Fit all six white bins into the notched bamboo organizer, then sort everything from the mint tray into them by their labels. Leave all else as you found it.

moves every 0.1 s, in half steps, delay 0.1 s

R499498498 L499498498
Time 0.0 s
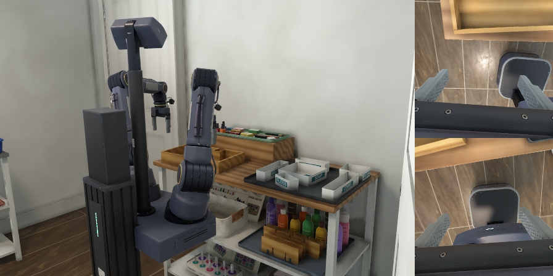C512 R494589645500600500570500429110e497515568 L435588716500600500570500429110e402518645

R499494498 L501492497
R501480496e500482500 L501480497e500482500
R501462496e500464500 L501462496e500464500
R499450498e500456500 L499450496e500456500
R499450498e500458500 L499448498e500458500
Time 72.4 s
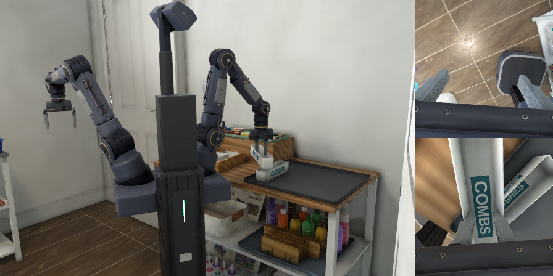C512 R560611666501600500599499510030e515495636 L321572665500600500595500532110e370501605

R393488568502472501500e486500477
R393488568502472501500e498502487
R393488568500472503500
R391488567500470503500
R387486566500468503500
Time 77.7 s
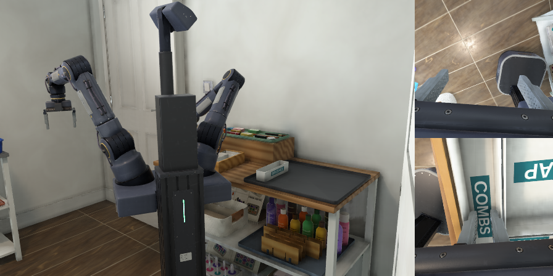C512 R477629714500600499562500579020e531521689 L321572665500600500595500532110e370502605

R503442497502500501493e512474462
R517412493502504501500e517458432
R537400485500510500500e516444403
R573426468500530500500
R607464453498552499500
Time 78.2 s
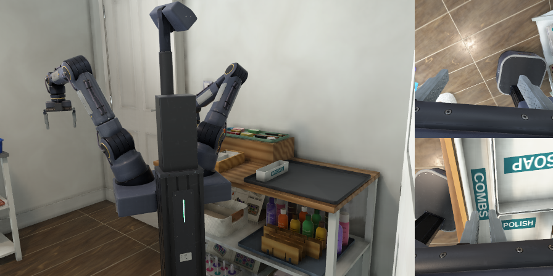C512 R480612713500600500564500576013e534512674 L321572665500600500595500532110e370502605

R621492447498562499500
R621502444500560500500
R620504435500558500500
R617504430500556500500
R614504427498554499500
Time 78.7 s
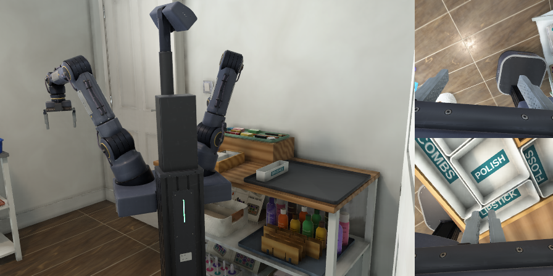C512 R511609699500600500594500534013e524498641 L321572665500600500595500532110e370502605

R611504425498554499500
R608504419500558500500
R606504415498558499500
R603506410498558499500
R602506408498556499500
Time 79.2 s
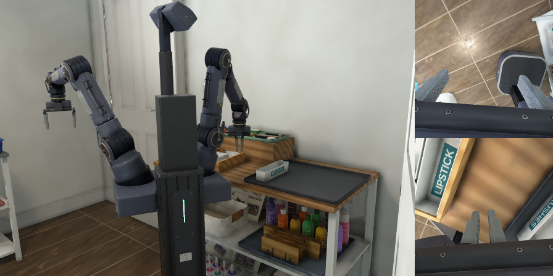C512 R540610678499600501598501481013e511495632 L321572665500600500595500532110e370502605

R597506404498552499500
R591506405497550500500
R573504420497540500500
R552504444498528499500
R528502471498516499500
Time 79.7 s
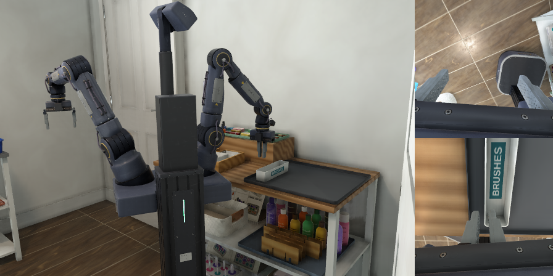C512 R564611654499600501579501439013e513495638 L322572665500600500595500532110e370502605

R509500489
hold
hold
hold
hold
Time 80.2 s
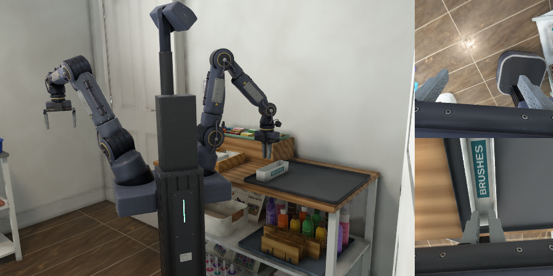C512 R567611650500600500575500433013e515496639 L321572665500600500595500532110e370502605

R500502500
hold
hold
R500500500
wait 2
R512500513
R526506528
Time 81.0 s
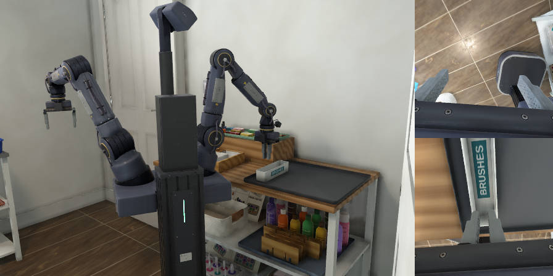C512 R567612650500600500575500433013e515496639 L321572665500600500595500532110e370502605

R541522544
R546542551
R532564539
R515572516
R504558501
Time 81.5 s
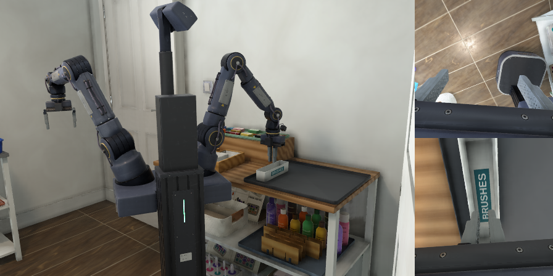C512 R576621661499600500575500433013e530501647 L322572665500600500595500532110e370502605

R500538497500500500525
R500520497
R501508498
hold
hold
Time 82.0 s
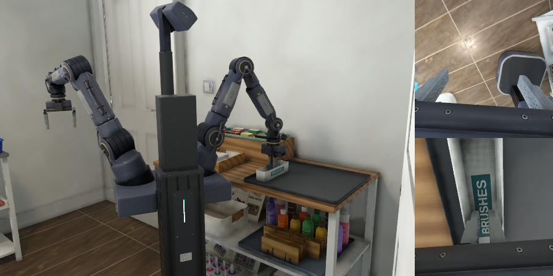C512 R577630661499600500575500434019e538505652 L322572665500600500595500532110e370502605

hold
R498496499
R498486499
R501476498
R501470498
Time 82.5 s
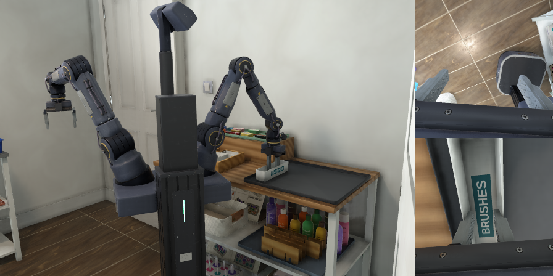C512 R577629661499600500575500434030e537504651 L322572665500600500595500532110e370502605

R500470500
R498482499
hold
hold
hold
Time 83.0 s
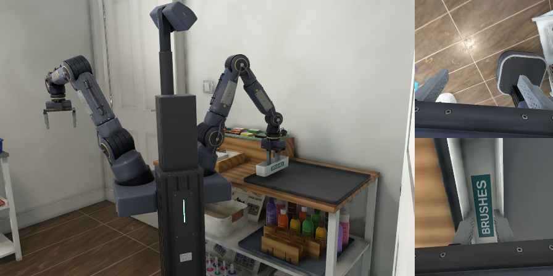C512 R577624661499600500575500434030e533502649 L322572665500600500595500532110e370502605

hold
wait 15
R483492514
R460486531
R434480551501498498500
R414476565
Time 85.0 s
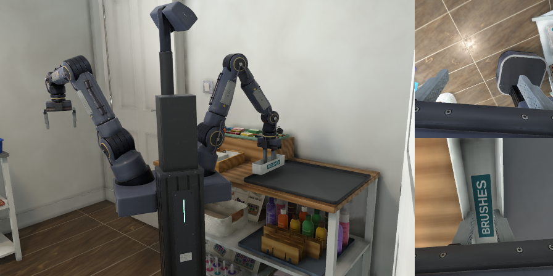C512 R571622666500600500575500434030e530501648 L322572665500600500595500532110e370502605

R403474575
R399474576
R400476575499498502500
R400476578
R400480578
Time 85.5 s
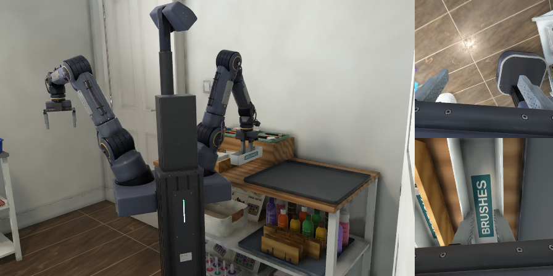C512 R545616686501600499576499435030e523498641 L321572665500600500595500532110e370502605

R399482579502500501500
R402484576502498501500
R400484578
R402486576e531524565
R399486576e531530577
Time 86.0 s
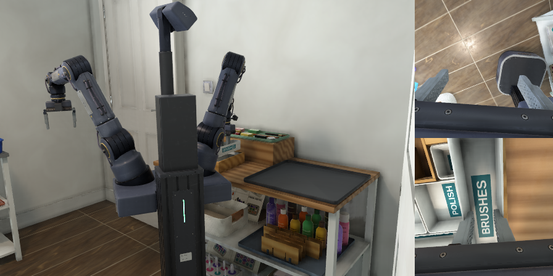C512 R518611708501600499577499436030e529500649 L321572665500600500595500532110e370502605

R402486576502500501500
R399486576502498501500
R402486576
R402484576502498501500
R403484575
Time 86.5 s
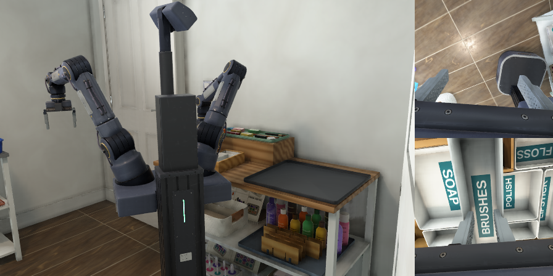C512 R491608730500600500577499437030e532510673 L321572666500600500595500532110e370502605

R400482575502498501500
R397482578e445548584
R403486575502498501500e439552579
R411506568
R427532556
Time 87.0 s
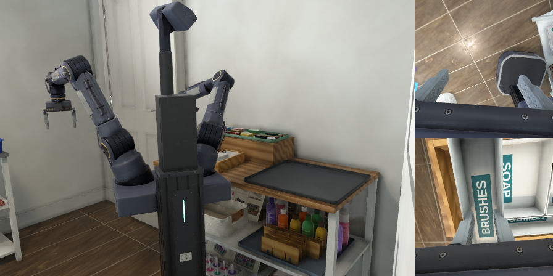C512 R464604751500600500578500438030e519522696 L321572665500600500595500532110e370502605

R458548533
R486552509
R503544500
R503534500
R503520500
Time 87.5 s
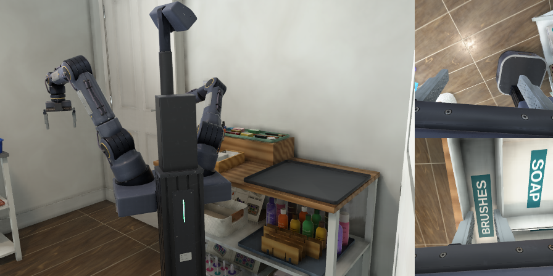C512 R456616757500600500578500438030e509531705 L321572665500600500595500532110e370502605

hold
hold
hold
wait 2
R501496496
hold
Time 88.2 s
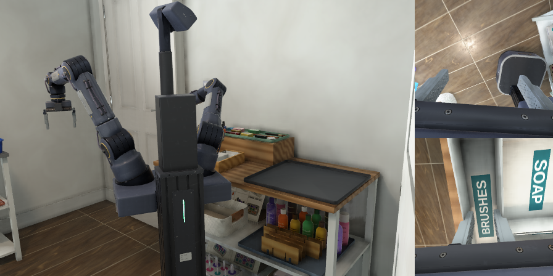C512 R456618757500600500578500438030e509532706 L321572665500600500595500532110e370502605

hold
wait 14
R501514498
R503530500
R504540498
R503540497e501524514
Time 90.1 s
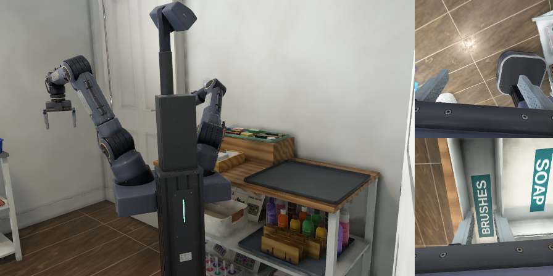C512 R456621757500600500578500438030e509533707 L321572665500600500595500532110e370502605

R500532497
R500522497500498500490
R501510498
R501504498500500500500
hold
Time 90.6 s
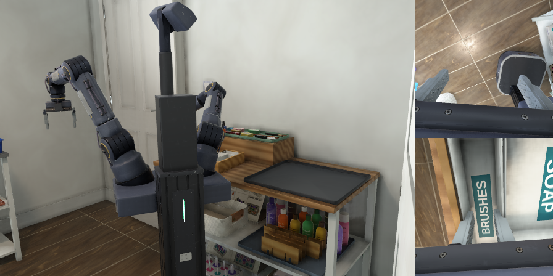C512 R456629757500600500579500439030e509537709 L321572665500600500595500532110e370502605

hold
R501500498
hold
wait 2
R501474498
R501448498
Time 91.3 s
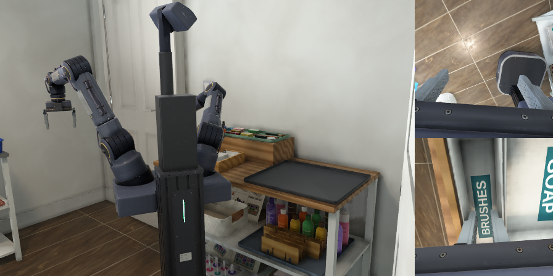C512 R456630757500600500579500438020e509537709 L321572665500600500595500532110e370502605

R507416498
R520396496
R548394491505500497500e534448458
R576408489509500492500
R597424486511498491500
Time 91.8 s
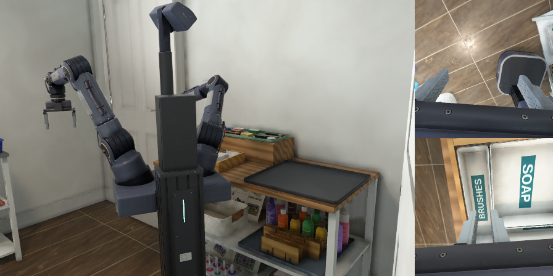C512 R461608756501600502579501438020e514526701 L321572665500600500595500532110e370502605

R605432483511498491500
R608436483511500491500
R607436484511500491500
R610436484511498491500
R610436484512498489500
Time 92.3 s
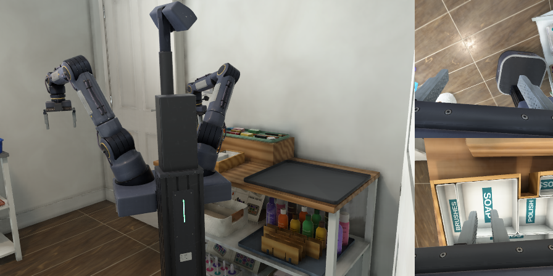C512 R488589752509599513579501439020e526512681 L321572665500600500595500532110e370501605

R608436483512500489500
R605436483511500491500
R608436483511498491500
R610436484511498491500
R607436484512500492500
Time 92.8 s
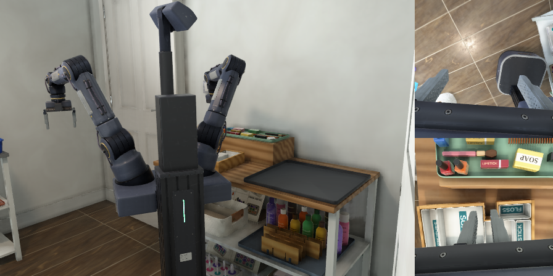C512 R518572748517596524580500441020e530503660 L321572665500600500595500532110e370501605

R601438485512500492500
R580450488509500492500
R553466491505500494500
R528482495504500495500
R510492498
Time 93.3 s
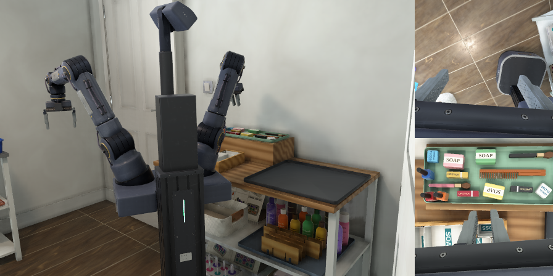C512 R541558744523592532581500441020e528500647 L321572665500600500595500532110e370502605

R503500497
hold
hold
hold
hold
B501501500
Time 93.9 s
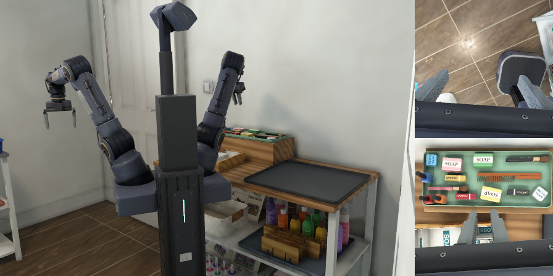C512 R542557744524591533581500441020e528499647 L321572665500600500595500532110e370502605

R503498497 B503502499
R503498497500498500500 B504503497
R504498495 B505504496
R505500494500498500500 B506505496
R507498492500498500500 B508505495
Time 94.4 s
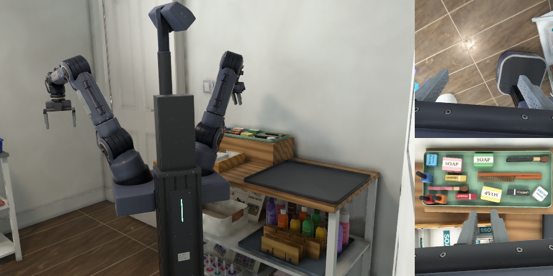C512 R542557744524591533581500441020e526499647 L320572668500600500595500531110e368502607

R508498494500498500500 B509506494
R508498494500498500500 B509507493
R508498491500496500500 B510508493
R509498489 B511509492
R509500492500496500500 B512509492
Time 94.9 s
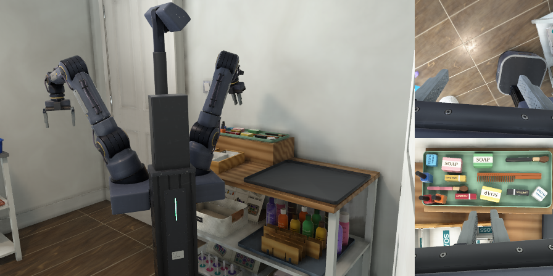C512 R542557744524591533581500441020e522499647 L317572675500600500596500529110e363502612

R510500490 B513509492
R510498490500496500500 B513509491
R509500492500496500500 B513510491
R511498489 B513510491
R510498490500496500500 B513510491
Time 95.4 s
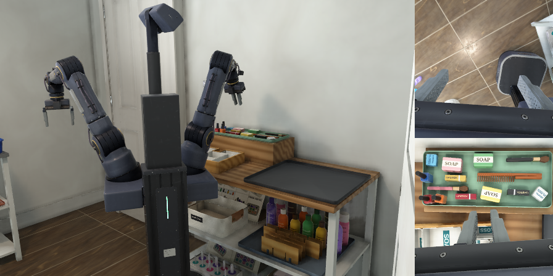C512 R542557744524591533581500441020e515499648 L312572684500600500597500526110e357502620

R510498490 B513510491
R510500490500496500500 B513510491
R510500490 B513509491
R510498490500496500500 B512509492
R510498493 B511508492
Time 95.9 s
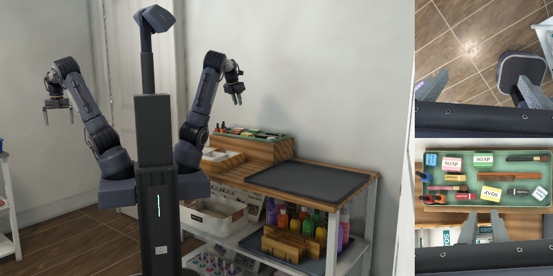C512 R542557744524591533581500441020e508498650 L307572694500600500597500523110e350502629

R510498490500498500500 B511508492
R509498491502498501500 B510508493
R507498493502498501500 B509507494
R507498493500498500500 B508506495
R506500494500498500500 B507505496
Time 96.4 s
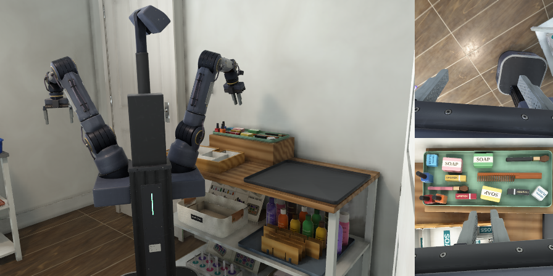C512 R542557744524591533581500441020e503498651 L304572702500600500598500520110e345502635

R503500495500498500500 B506504496
R503498495500498500500 B505503496
R503500495 B503503497
hold
R502498497 B501501500
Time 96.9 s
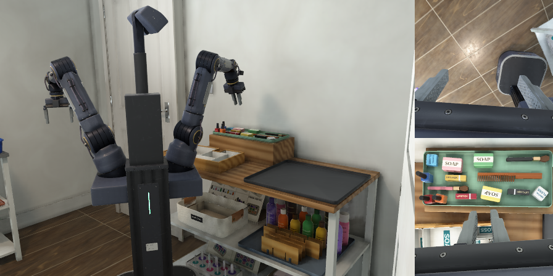C512 R542557744524591533581500441020e500498652 L303572706500600500598500519110e342501639

hold
hold
hold
R498500499500500500508
R491510511496500502500
R481524528491500506500
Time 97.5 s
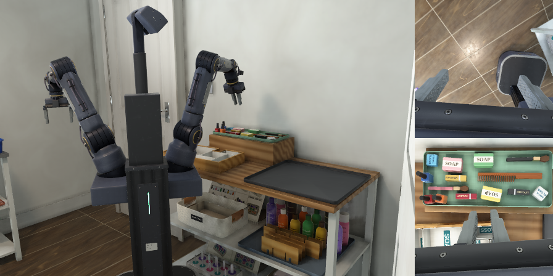C512 R542557745524591533581500441020e500498652 L302572706500600500598500519110e342502639

R469542551485502512500
R456554567480504516500
R448562576477502516500
R448562576477502516500
R448562576477502516500
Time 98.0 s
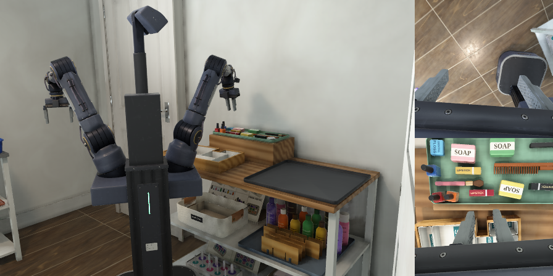C512 R533569759514597518580500440028e510504672 L302572706500600500598500519110e342502639

R450558572479502517500
R462544554484502513500
R473530537489502510500
R486512517
hold
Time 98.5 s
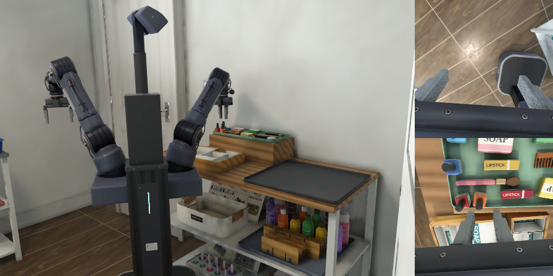C512 R522583776501600500578500438028e514519698 L302572706500600500598500519110e342501639

hold
hold
R499518497
R498536496
R498546496
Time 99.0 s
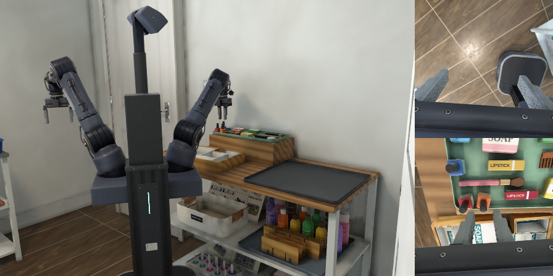C512 R521585777500600500578500438028e514520699 L302572706500600500598500519110e342501639

R499546497
R499538497
R499522497500500500479
R501508498
R501504498
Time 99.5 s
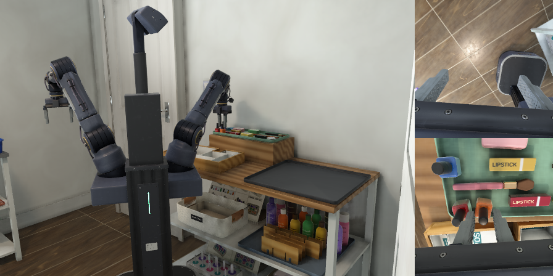C512 R521595777500600500578500438028e515521700 L302572706500600500598500519110e342501639

hold
hold
hold
R499496497
R499486497
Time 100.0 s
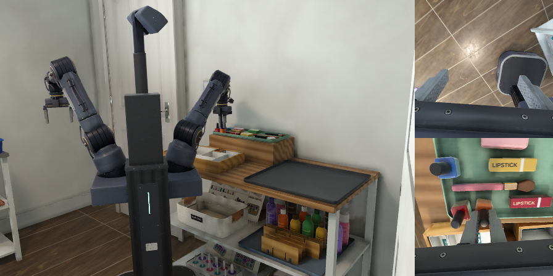C512 R521596777500600500578500438015e515521700 L302572706500600500598500519110e342501639

R498472499
R498464499
R499468497
R499480497
R501492498
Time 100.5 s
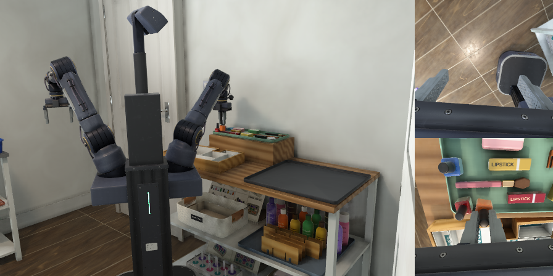C512 R520590777500600500578500438015e514520699 L302572706500600500598500519110e342501639

hold
hold
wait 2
R495500475500498500500
R489502447500496500500e508472455
R483504412502492501500
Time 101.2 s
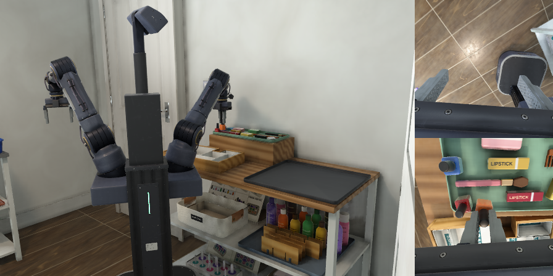C512 R520589775500600500579500438015e514519698 L302572706500600500598500519110e342501639

R478510388500490500500
R474516373500488500500
R474520373499490502500
R475522371499490502500
R475522374497490501500
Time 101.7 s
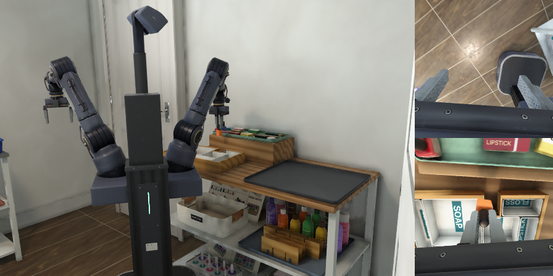C512 R514593746500600501584500446015e511505673 L302572706500600500598500519110e342501639

R476522372497488501500
R475528374499488502500
R479550390500492500500
R482574414498492499500
R492590454
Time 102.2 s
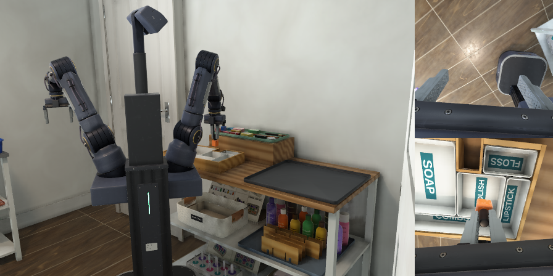C512 R507602714500600501589500454015e499497651 L302572706500600500598500519110e342501639

R499594483
R501574496
R500546500502500501510
R500520500
R501506498
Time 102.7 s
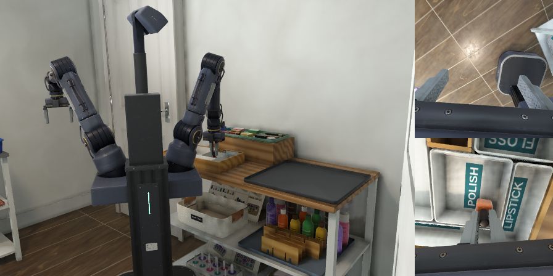C512 R506623708500600500590500456015e506501662 L302572706500600500598500519110e342501639

hold
R501500498
hold
hold
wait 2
R501476498
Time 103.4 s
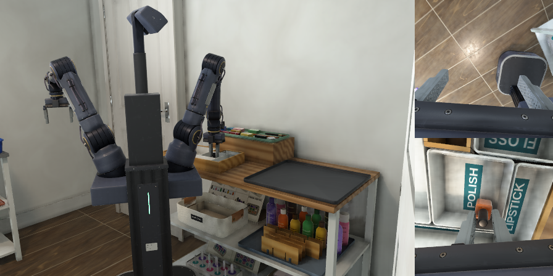C512 R506624708500600500590500456025e507501663 L302572706500600500598500519110e342501639

R501450503500500500504
R501428527500498500500
R506422557500496500500
R508432586500494500500
R509448606500492500500
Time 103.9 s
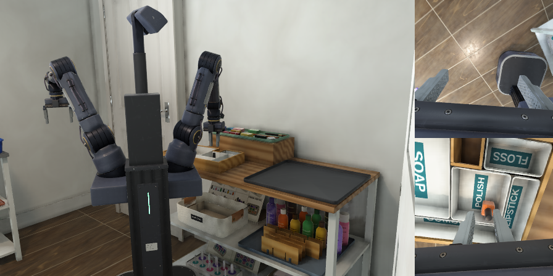C512 R507608717500600501591500458029e503499656 L302572706500600500598500519110e342501639

R510458612500492500500
R511458615500492500500
R511456615500492500500e535534578
R509458614500492500500
R511458615500492500500
